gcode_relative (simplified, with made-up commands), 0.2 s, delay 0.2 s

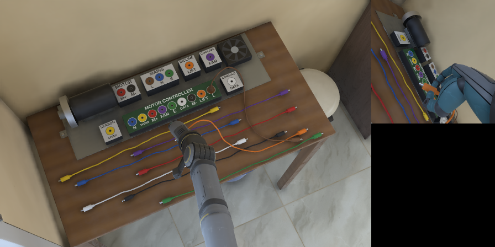R 568 -98 147, 14 -21 -97, 98 20 10, 2, tips 15 28 90, 15 48 91, 5 38 53. Base. Camera 153 65 1424, 32 -14 -94, -41 -91 -1

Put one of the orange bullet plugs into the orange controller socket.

G91 G1 X14.7 Y-36.9 Z3.6 A-7.7 B-1.7 C1.5 S0.0
M100 (index) 0.2 -0.9 -0.8
